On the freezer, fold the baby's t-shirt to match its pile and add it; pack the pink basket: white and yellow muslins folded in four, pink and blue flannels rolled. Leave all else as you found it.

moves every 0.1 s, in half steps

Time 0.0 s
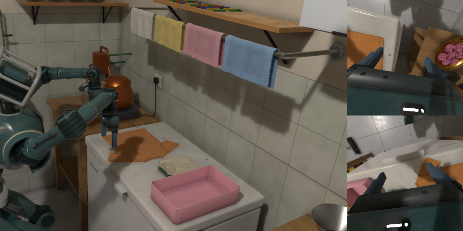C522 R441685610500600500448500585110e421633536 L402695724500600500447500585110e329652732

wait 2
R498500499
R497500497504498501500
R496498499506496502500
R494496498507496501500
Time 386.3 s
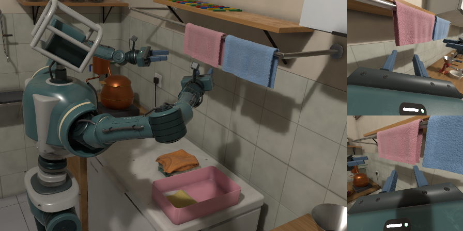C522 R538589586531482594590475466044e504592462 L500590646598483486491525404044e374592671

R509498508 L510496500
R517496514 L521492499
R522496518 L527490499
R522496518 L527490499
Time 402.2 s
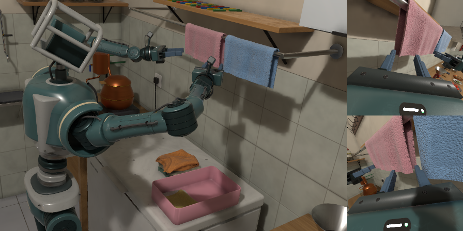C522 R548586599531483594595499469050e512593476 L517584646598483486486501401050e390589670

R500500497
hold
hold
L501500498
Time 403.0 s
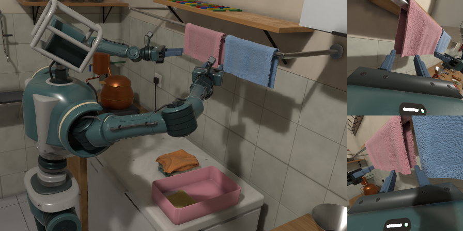C522 R548586599531483594595500469050e512594475 L516584645598483486486500401050e390589670

hold
hold
hold
hold
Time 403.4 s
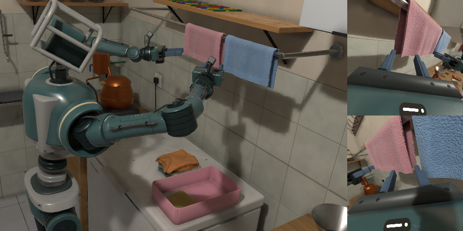C522 R548586599531483594595500469050e512594475 L516584645598483486486500401050e390589670

hold
hold
hold
R502498507 L507500498
R503498513 L514498496
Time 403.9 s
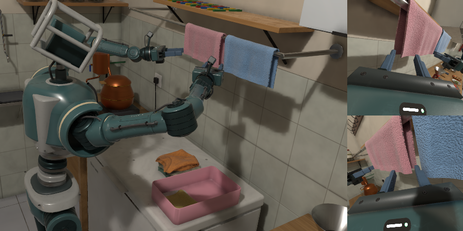C522 R548586600531483594595500469050e512593476 L517584645598483486486500401050e391589670

R506498515 L517498496
R507498514 L517496496
R504498514 L517496496
R504496514 L517496496
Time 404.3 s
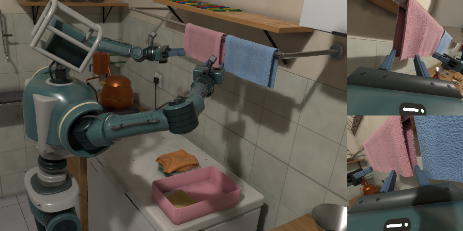C522 R549586603531483594595500469050e513593479 L521583644598483486486500401050e394588669

R504496514 L515498497
R504498514 L514498496e514490493
L510498498
hold
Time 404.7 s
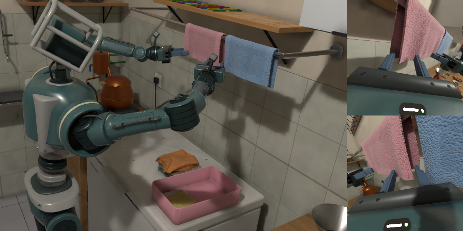C522 R550585605531483594595500469050e514592482 L524583643597483486486500401050e397586668

R500500500
hold
hold
hold
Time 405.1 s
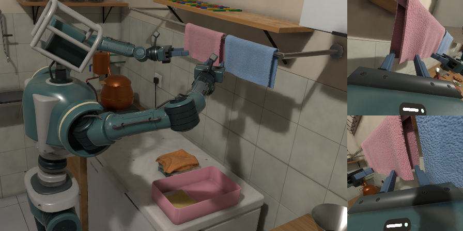C522 R550585605531483594595500469050e514592482 L524583643598483486486500401050e397586668

hold
hold
hold
hold
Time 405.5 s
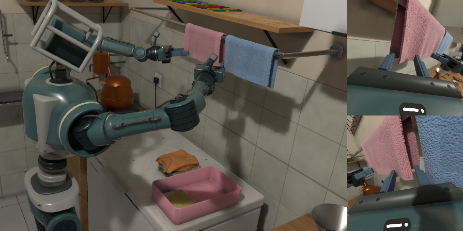C522 R550585605531483594595500469050e514592482 L524583643598483486486500401050e397586668

hold
hold
hold
R500500500500500500490 L500500500500500500492
R500500500500500500490
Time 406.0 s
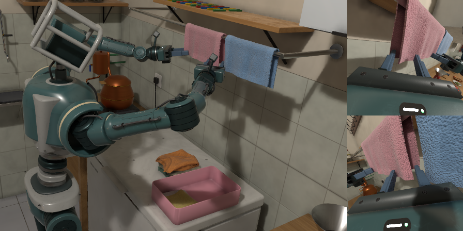C522 R550585605531483594595500469047e514592482 L524583643598483486486500401044e397586668

hold
hold
R501500498500500500492 L499500502500500500492
hold
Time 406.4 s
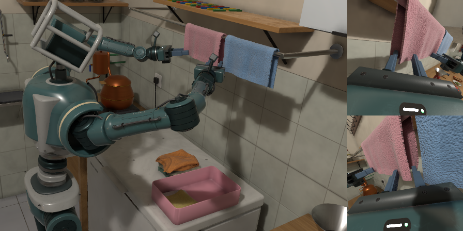C522 R550585605531483594595500469032e514593482 L524583644598483486486500401034e397586668

hold
hold
R500500500500500500492 L500500500500500500491
hold
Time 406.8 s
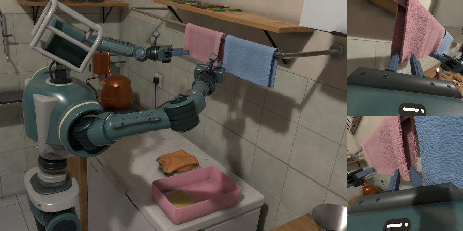C522 R550585605531483594595500469024e514593482 L524583644598483486486500401025e397586668

R501500498
hold
hold
R500500500500500500491 L500500503500500500492
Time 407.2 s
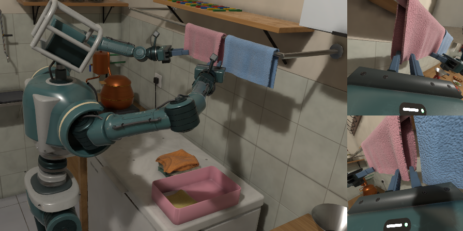C522 R551585605531483594595500469024e514593482 L524583644598483486486500401025e397586668

hold
hold
hold
R500500500500500500494 L500500500500500500493
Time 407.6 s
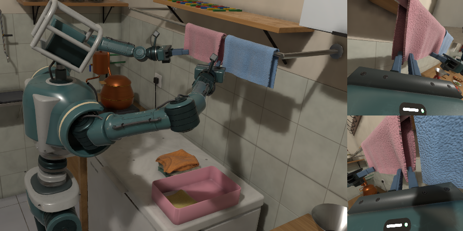C522 R551585605531483594595500469015e514593482 L524583644598483486486500401017e397587668

hold
L500500500500500500497
R501500498
L500500500500500500505
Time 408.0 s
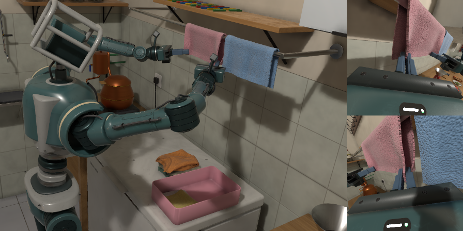C522 R551585605531483594595500469008e514593482 L524583644598483486486500401004e397587668

hold
R500500500502500501495 L499500502500500500495
hold
hold
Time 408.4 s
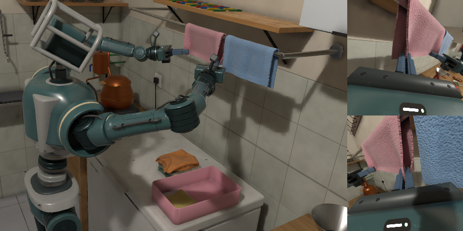C522 R551585605531483594595500469003e514593482 L523583644597483486486500401003e397587668

R504500498
hold
R501500498
hold
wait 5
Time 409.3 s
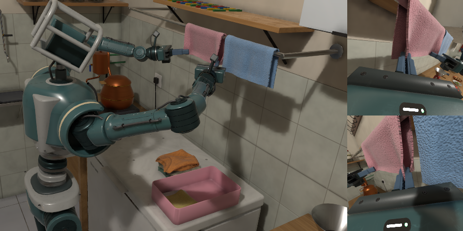C522 R551585605531483594595500469003e514593482 L524583644597483486486500401003e397587668

R491502492496500489500 L493504496510500498500
R482504488492500478500 L484508492521500497500
R479506485490500474500 L479508488527500496500
R477506487490498474500 L480508489527502496500
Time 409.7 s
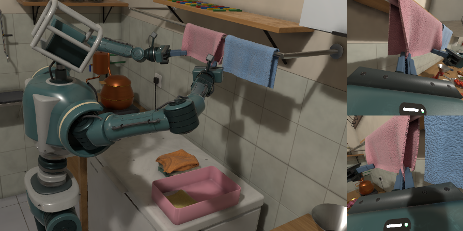C522 R548586603528483594594487469003e513593479 L521584642597483483486513402003e395587669

R477506487492498475500 L482510490525502498500
R479508488492498475500 L483512489525502498500
R479508488492498475500 L480510489527504496500
R479508488492496475500 L482512490527504496500
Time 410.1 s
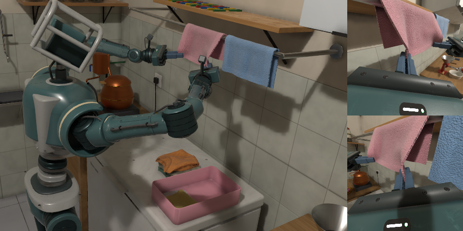C522 R543588600524484596590467473003e512594475 L517586640596484478484533407003e391589670

R479506488492496475500 L484512492525504495500
R482510488492496475500 L485512490525504495500
R482508488492496475500 L485512490525504495500e486508504
R480510489493494476500 L484512492525504495500e486508504
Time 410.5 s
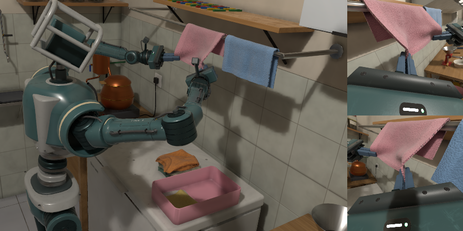C522 R539589598518487597583449478003e512599471 L514589637595485472483550415003e389592671

R480510489495494478500 L484512492524504496500e488518508
R485512490495496478500e515576491 L486514491524504496500
R486510489495496475500e510584500 L485512493522506495500
R487514487495496475500e509580502 L484514492524506493500
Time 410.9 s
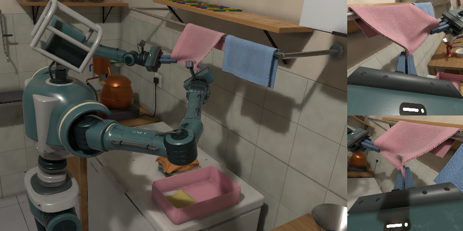C522 R535592596512488599574435484003e515614470 L510592635593488466482565426003e387597673

R487514487495494475500e503562500 L484514492525504495500
R487514487495494475500e500548500 L484514492526506493500
R487514487498494475500e497540497 L484516492525506492500
R487516487498494475500e495534493 L482518493524506493500
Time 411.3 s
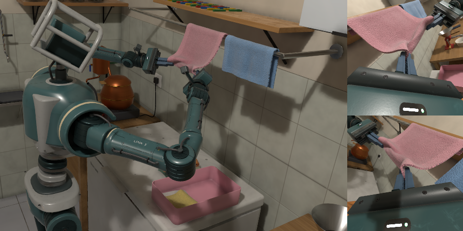C522 R531595593504490599561421490003e515625470 L507595633591489460483579441003e384598674

R488516490496494473500e495530493 L484516494524508493500
R488514490496494473500 L484516494525508492500
R489514488498494475500 L484518494525506492500
R489516488499492476500 L485516496523506491500
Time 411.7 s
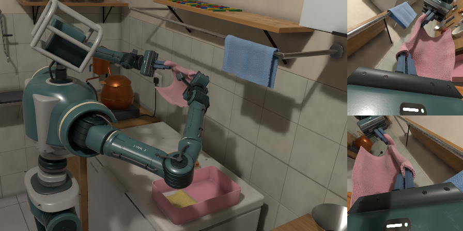C522 R528599592497493600545411495003e514631470 L504599631588492453485589457003e382595673

R489516488499492476500 L485516496523508491500
R492516488499492476500 L487516497523508491500
R490514490500492474500 L487516497522508489500
R490514490500492474500 L487516497522508489500
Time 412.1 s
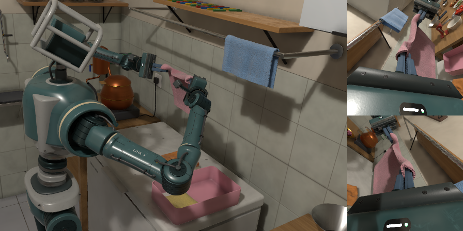C522 R525602590489495599528404498003e513637470 L501602629584494446490596474003e382594672

R492514491502492476500 L487516497522508489500
R492516491502490476500 L487516497521510487500
R492516491502490476500 L488516495521510487500
R492516491503490474500 L490516497521510487500
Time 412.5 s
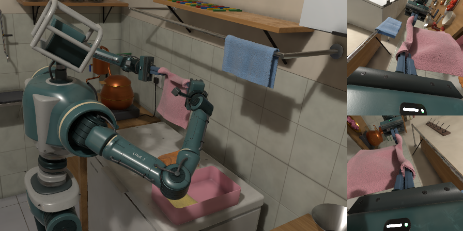C522 R523606588480497598509400498003e512642472 L498606627579496439498599490003e382594673

R492514491505490475500 L490516497520510485500
R491514492503488477500 L490518497520512485500
R491516492505488478500 L488516498520512485500
R491516492506488477500 L490516497518512484500
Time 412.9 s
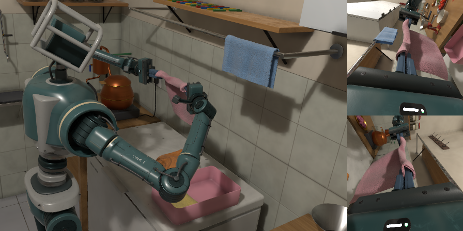C522 R520609587471498596492400495003e512647474 L496609626573497431508600505003e383595673

R491516492506488477500 L488516495517512486500
R492516494506488477500 L488516495517512486500
R492516494508486478500 L491516495517512483500e509516505
R492516494508486478500e500512513 L493516496515514481500e511520506
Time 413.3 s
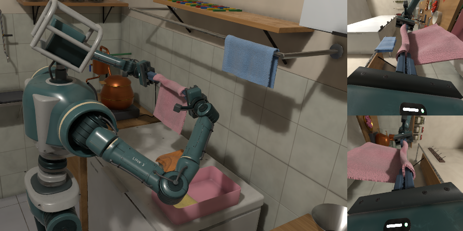C522 R518613585461499592476404489003e511651477 L494613625566498425521596517003e385597674

R492516494508486478500e500510510 L493516496515514481500
R489516494511486478500 L491516495515514481500
R491516495511486478500 L489516494515514481500
R493516496509486479500 L491516495515514481500
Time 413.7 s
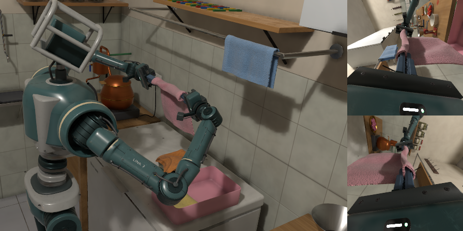C522 R516616584452500588462410479003e511654480 L492617624557499418536590524003e387600674

R495512496507490485500 L495510496510510488500
hold
L498500499501502498500
hold
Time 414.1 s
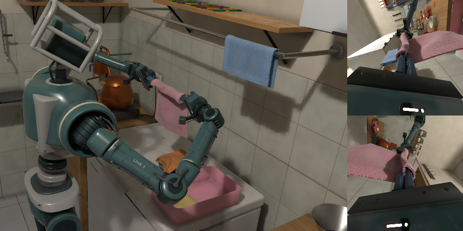C522 R516618583448500585457413474003e511655481 L491618623553500415542587527003e389601674

hold
hold
hold
hold
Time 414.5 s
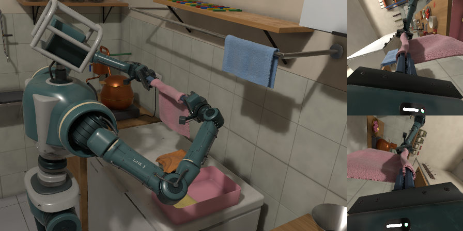C522 R516618584448500585457413474003e511655481 L491618623553500415542587526003e389601674

hold
hold
hold
hold
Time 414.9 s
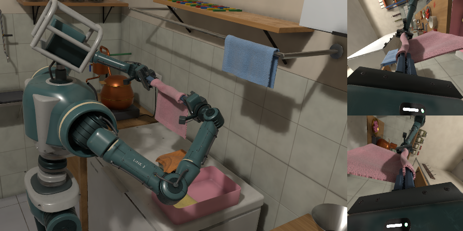C522 R516618584448500585457413474003e511655481 L491618623553500415542587526003e389601674

hold
hold
hold
hold
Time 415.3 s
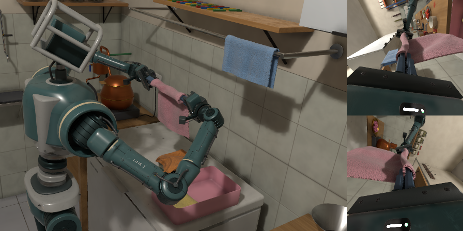C522 R516618584448500585457413474003e511655481 L491618623553500415542587526003e389601674

hold
hold
hold
hold
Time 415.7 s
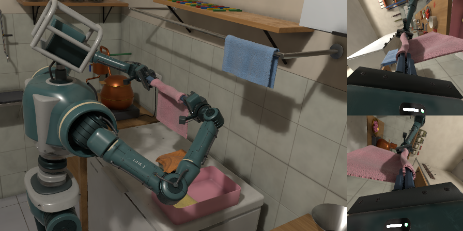C522 R516618584448500585457413474003e511655481 L491618623553500415542587526003e389601674

hold
hold
hold
hold
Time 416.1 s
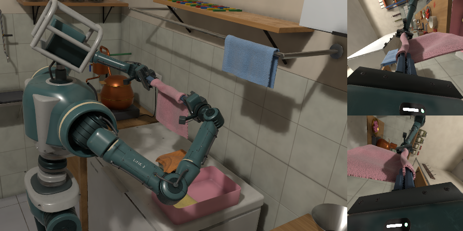C522 R516618584448500585457413474003e511655481 L491618623553500415542587526003e389601674

hold
hold
hold
hold
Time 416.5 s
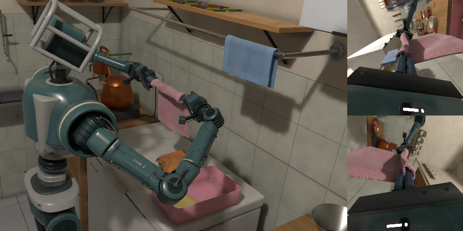C522 R516618584448500585457413474003e511655481 L491618623553500415542587526003e389601674

hold
hold
hold
hold
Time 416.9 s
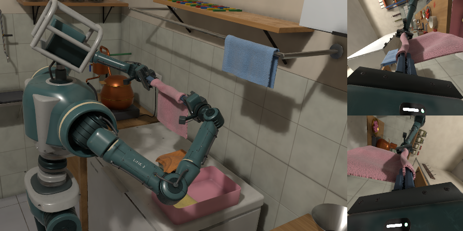C522 R516618584448500585457413474003e511655481 L491618623553500415542587526003e389601674

hold
hold
hold
hold
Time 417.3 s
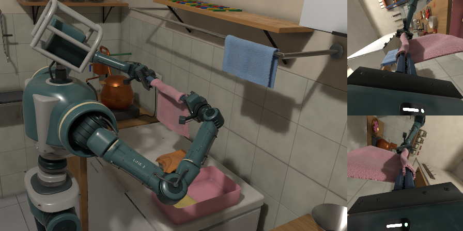C522 R516618584448500585457413474003e511655481 L491618623553500415542587526003e389601674

hold
hold
hold
hold
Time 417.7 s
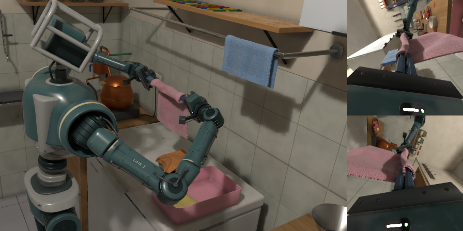C522 R516618584448500585457413474003e511655481 L491618623553500415542587526003e389601674

hold
hold
hold
hold
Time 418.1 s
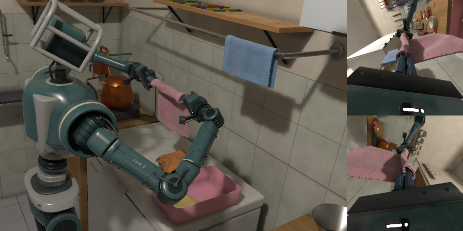C522 R516618584448500585457413474003e511655481 L491618623553500415542587526003e389601674

R492500501506502489500 L497500503506504489500
R485502503511504480500 L495502509511506480500
R482502503513508477500 L494502511512508476500
R482502503513508477500 L492502509513508475500
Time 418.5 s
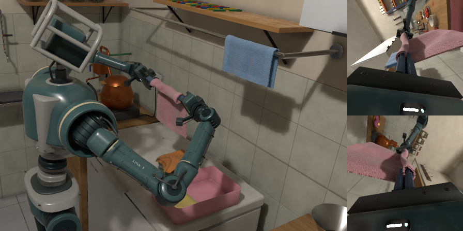C522 R513618584451500587447421470003e509657480 L490618625549500413553579530003e390602675

R483502502513508475500 L494502508513508475500
R483502502513508475500 L492502509512508476500
R482500503512508476500 L494502511512508476500
R480502502512508476500e491504485 L495502509512508476500
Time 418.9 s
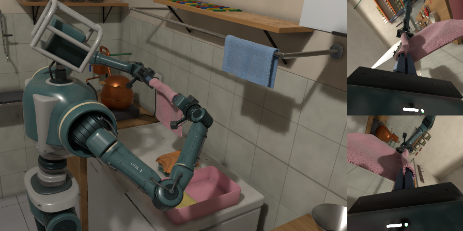C522 R509619585456500590432435467003e507659478 L489619627544500410569565533003e391604675

R480502502512508476500 L494500508512508476500
R482502503512508476500 L494502508512508476500
R482500503510508475500 L494502508510508475500
R482502503510508475500 L494502511510508475500
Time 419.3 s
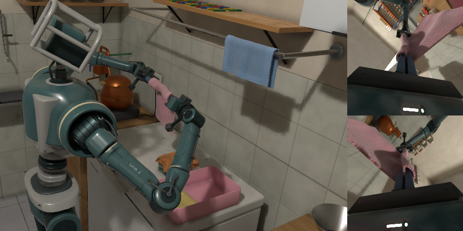C522 R506619585461500592421449466003e506660476 L488619628539500408579551534003e393606675

R483502502510508475500 L492502509510508475500
R482502503509508476500 L494500508508508475500
R482502503508508475500 L494502508508508475500
R482502503509508474500 L495502509509508474500e508504499
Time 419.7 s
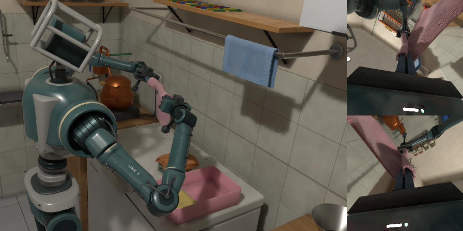C522 R501619586467500595410470469003e504661474 L486619631532500405590530531003e394608675

R482502503509508474500 L495502509509508474500e510498498
R482502503508508475500 L494502508508508475500
R482502503508508475500 L494500508508508475500
R481500505508508475500 L494502508506508474500
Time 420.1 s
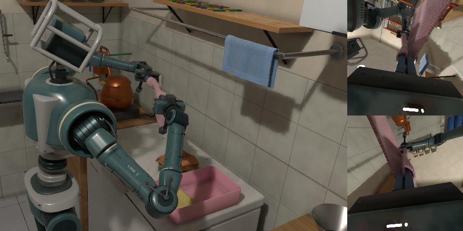C522 R497620587473500596404490473003e503661472 L485620632527500404596510526003e397608675

R481500505506508474500 L495502509506508474500
R482502503506508474500 L494502508506508474500
R482502503506508474500 L494502508506508474500
R482502503506508474500 L494502508505508475500
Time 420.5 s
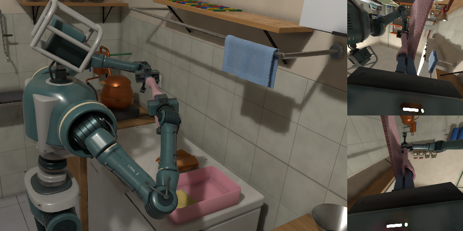C522 R493620588479500598403510479003e503661471 L483620634521500402597489521003e399610675

R489500501e502492494 L496500505503504484500
R497500500501502496500
hold
hold
